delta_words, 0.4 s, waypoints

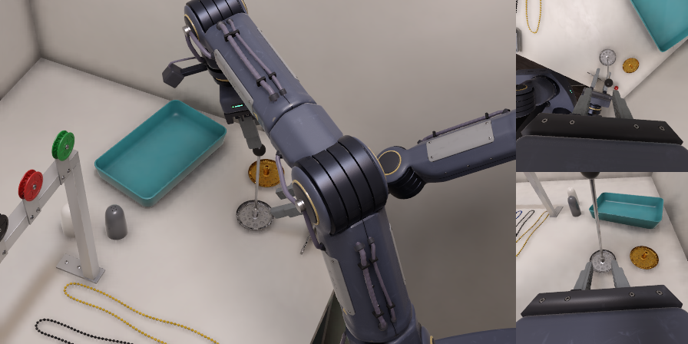R 87 1081 890, -80 58 17, 21 0 98, 34. L 31 899 884, 26 97 0, -4 1 100, 38. Camera 1137, 3 75 66, 100 -4 0

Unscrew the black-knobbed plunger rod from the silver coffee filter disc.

R right 1 up 1 L down 15 away 21 tipaway 1 cw 22
